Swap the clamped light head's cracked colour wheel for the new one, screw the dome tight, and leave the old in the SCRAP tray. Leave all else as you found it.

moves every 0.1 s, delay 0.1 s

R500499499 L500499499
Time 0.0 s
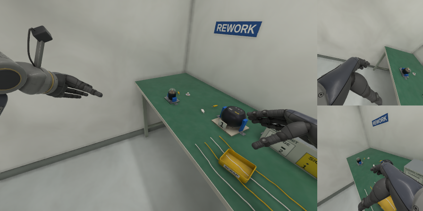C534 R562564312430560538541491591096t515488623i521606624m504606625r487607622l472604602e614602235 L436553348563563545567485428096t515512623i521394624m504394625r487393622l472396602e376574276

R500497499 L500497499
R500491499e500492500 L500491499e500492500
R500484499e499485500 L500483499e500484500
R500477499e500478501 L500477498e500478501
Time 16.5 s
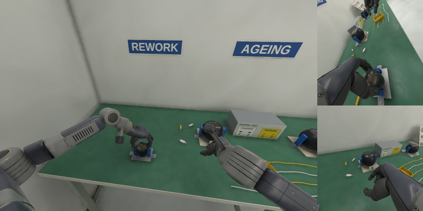C534 R542610328465585540575500566014t515526625i515567625m506543575r490540567l478539560e604602263 L473632350500600499405499470052t516488625i524422625m507421625r491459558l479459552e389584293

L499500497500460500500
L499500497500459501500t503465492r500499499
L499500497500457501500
R500499498 L499500497500455501500
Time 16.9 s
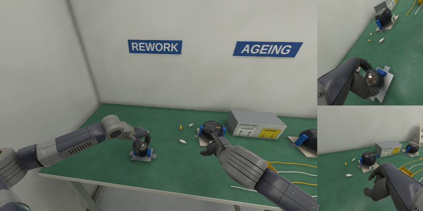C534 R542610328465585540575500566014t515526625i515567625m506543575r490540567l478539560e604602263 L473632350500600499445500417052t516488625i524421626m506421625r490458557l478458551e388583292

L499500497500451501500e529509526
L499500497500449500500
L500499497500448501500e546508531
L500499497499447501500e550506529
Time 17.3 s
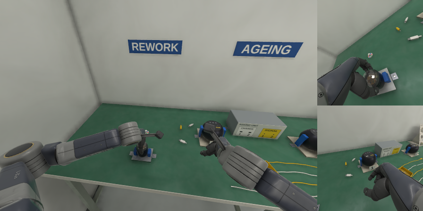C534 R542610328465585540575500566014t515526625i515567625m506543575r490540567l478539560e604602263 L473632350501600500513500401052t517488625i524421626m506421625r490458556l478458551e400587302

L500500496499447501500e548495527
L501500496499448501500e543479525
L501500497499448501500t500465492m500519495e539461523
L501499497500448501500e538452519
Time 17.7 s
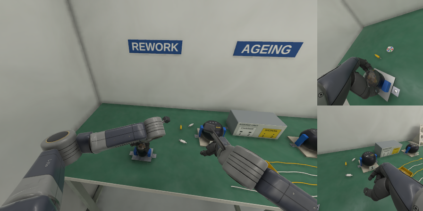C534 R542610328465585540575500566014t515526625i515567625m506543575r490540567l478539560e604602263 L473632350501600500579499439052t518488625i524421626m506422625r490458556l478458551e419585313

L501499497500448501500e536458513
L501499498499451500500e529471507
L501499498499470499500
L501499498500490500500e507496502
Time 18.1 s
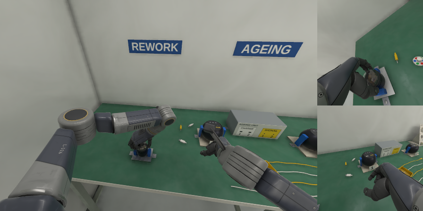C534 R542610328465585540575500566014t515526625i515567625m506543575r490540567l478539560e604602263 L473632350500600500599500511052t517488625i525421626m507422626r490458556l478458551e433567319

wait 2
Lt500473495i498515497m499514496
Lt500491499i499505499m500505499
Lt500501500i500499500m500499500
Lt500502500i500498500m500498500
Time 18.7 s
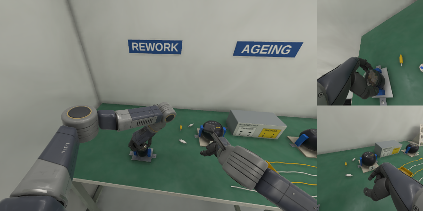C534 R542610328465585540575500566014t515526625i515567625m506543575r490540567l478539560e604602263 L473632350499600500598500521053t517489625i525421625m506421626r490458556l478458551e435566319

Lt500503500i500497500m500497500
Lt500504500i500497500m500497500
Lt499503500i499496500m500496500r500500503l500501501
Lt499501500r500501504l501502505
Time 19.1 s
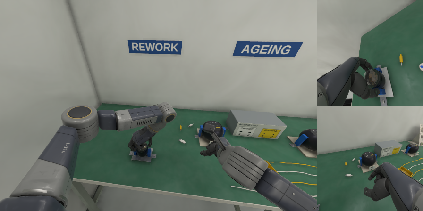C534 R542610328465585540575500566014t515526625i515567625m506543575r490540567l478539560e604602263 L473632350500600500598500520060t517492625i525417625m507417626r490458556l478458551e435566319

L499499500500503500500t499499500i499499500r500500505l500501504
L499499500500522499500r500501504l500501503e498475499
L499499500500542499500r500500503l500500502e490461496
L498499498500551500500t499499500
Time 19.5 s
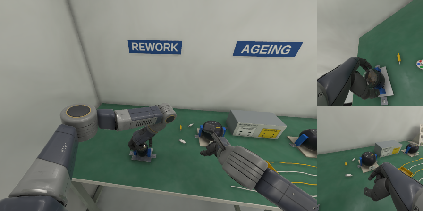C534 R542610328465585540575500566014t515526625i515567625m506543575r490540567l478539560e604602263 L473632350500600500600500506063t516493625i524415625m507415626r490458561l478460556e434562319

L499499498500552500500r500500502l500500502e474478491
L499500499500552500500r500500502
L499500500500552500500l500500502
L499499500500552500500r500501501l501500501
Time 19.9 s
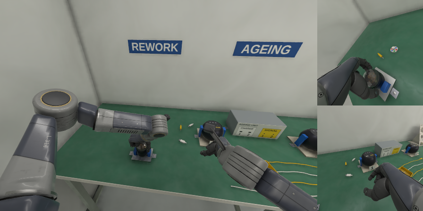C534 R542610328465585540575500566014t515526625i515567625m506543575r490540567l478539560e604602263 L473632350500600500575500434062t515492625i524415625m507415626r490459564l478460558e423551315

L500499499500552500500r500501501e456491478
L500499499500551499500l501501501e454499474
L499499499500550499500e454509472
L499499500501544499500e462513475
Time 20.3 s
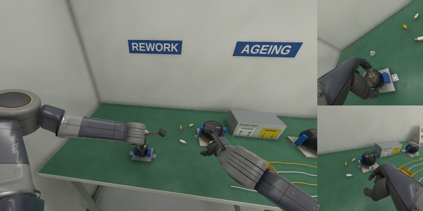C534 R542610328465585540575500566014t515526625i515567625m506543575r490540567l478539560e604603263 L473632350499600499506499400062t515492625i524415625m507415626r490459565l479461559e405548306

L500499500500538499500e471516480
L500500500500535499500
L500499500500532499500
L500499501501529500500
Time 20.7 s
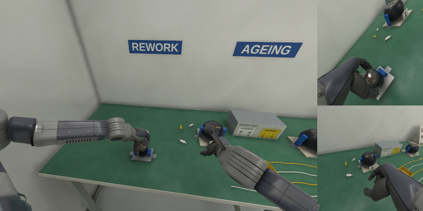C534 R542610328465585540575500566014t515526625i515567625m506543575r490540567l478539560e604603263 L473632349500600499448499415062t515492625i524415625m507414626r490460566l479461560e392553297

L500499501501528500500e493522497
L499499500500529500500
L499500498500532500500
L500500498500535500500
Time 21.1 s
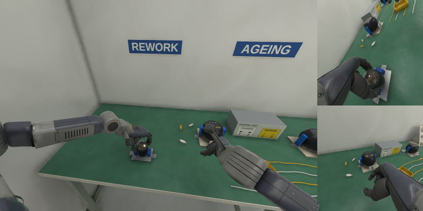C534 R542610328465585540575500566014t515526625i515567625m506543575r490540567l478539560e604602263 L473631350500600500417499445062t515492625i524415625m507414626r490460566l479461560e389560295

L501500499500539500500
L501499499500545500500e522522520
L500499499500551500500
L500500499501553500500e540507531
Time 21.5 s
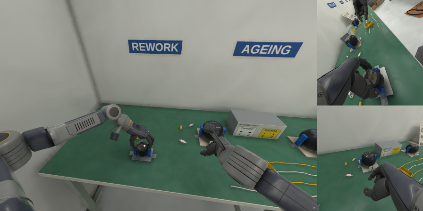C534 R542610328465585540575500566014t515526625i515567625m506543575r490540567l478539560e604602263 L473632350500600499400500500062t515492625i524415625m507414626r490460566l479461560e393574299

L501500498501553500500
L500499498500553500500e550495529
L500499498500547501500
L500499499500527501500
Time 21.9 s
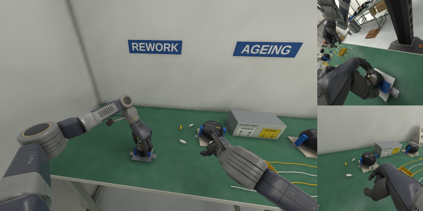C534 R542610328465585540575500566014t515526625i515567625m506543575r490540567l478539560e604603263 L473632350501600500430501572062t515492625i524415625m507414626r490460566l479461560e411575312

hold
hold
hold
hold
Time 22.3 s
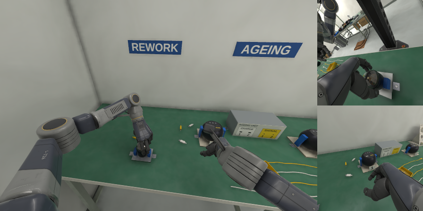C534 R542610328465585540575500566014t515526625i515567625m506543575r490540567l478539560e604603262 L473632350500600499449501586062t515492625i524415625m507414626r490460566l479461560e418575315

Lt500499500i500502500m500502500
Lt500495500i500505500m500505500
Lm500505500
Lt500496500i500505500m500505500
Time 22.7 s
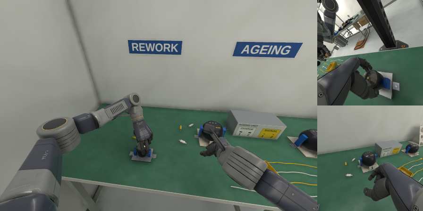C534 R542610328465585540575500566014t515526625i515567625m506543575r490540567l478539560e604603262 L473632350500600499449501586059t515491625i524417625m507416626r490460566l479461560e418574315

Lt500501500i500505500m500501500
Lt500492500i500504500m500505499l500500499
Lt501478497i499509499m499511497r500500498l500500498
Lt503465492i498515497m499516495r500500497l501500497
Lt503465491i498516497m499516495
L500499499501485500500t503464491i498518497m500519495r500500497l501499497e486499495
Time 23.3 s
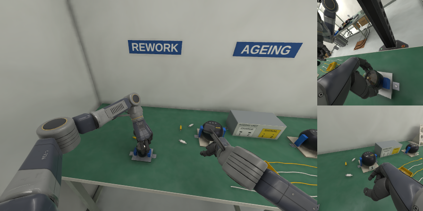C534 R542610328465585540575500566014t515526625i515567625m506543575r490540567l478539560e604603262 L473632350500600499449500586052t515487624i524421625m506420625r490460564l479461558e418574315

L500499499501463500500r500500497
L499499499500451500500l500500498e455505476
L499499499500448500500r500500497l500500498
L499499500500448500500e459498470
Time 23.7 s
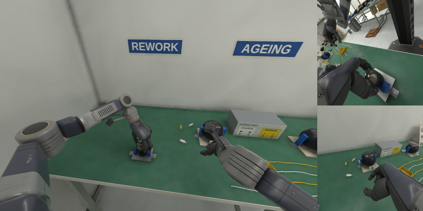C534 R542609328465585540575500566014t515526625i515567625m506543575r490540567l478539560e604602263 L473631350499600500416500555052t515487624i524421625m506420625r490460561l479460555e406574309

L499499500501448500500i498519497r500499497l500499498
L499499500501453500500e473481477
L499499500501459499500e483470485
L499499500500463500500r499499499l500499499e493459492
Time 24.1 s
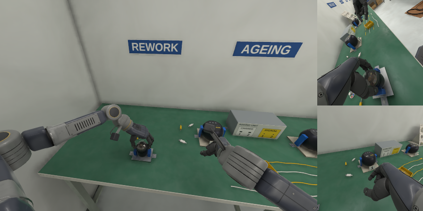C534 R542610328465585540575500566014t515526625i515567625m506543575r490540567l478539560e604602263 L473631350500600500402500483051t515487624i524421625m506420625r491459558l479460552e391571297

L498499500500467501500
L498499499501470501500e507464501
L498499499501471501500t502465491r500499499l500499499e506481502
L498500499500471500500e502503503
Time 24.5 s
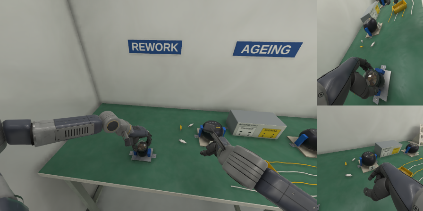C534 R542610328465585540575500566014t515526625i515567625m506543575r490540567l478539560e604603263 L473631350500600500422500437051t515487624i525421626m506420625r490458557l478459552e390554295

L498500499500467501500e502521507
L498499499500463501500
L498499499500459501500
L498499499500453501500e528511526
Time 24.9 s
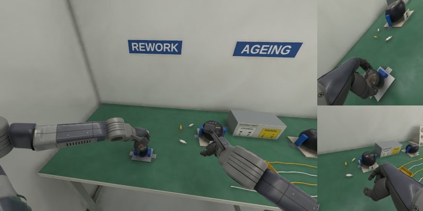C534 R542610328465585540575500566014t515526625i515567625m506543575r490540567l478539560e604603263 L473632350501600499461500408051t515486624i525420626m506420625r490458556l478458551e391559297

L498499499500449501500
L498499499500447502500e546510532
L498499499499447502500
L499499499499448501500e546512523
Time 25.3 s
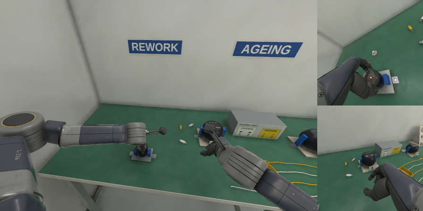C534 R542610328465585540575500566014t515526625i515567625m506543575r490540567l478539560e604603263 L473631350501600500533500406051t516487624i525420626m506420625r490457556l478458551e406564309

L498500498500448501500e546497518
L498499497500448501500e546478514
L499499497499448500500e543472509
L499499498499448500500e541474505
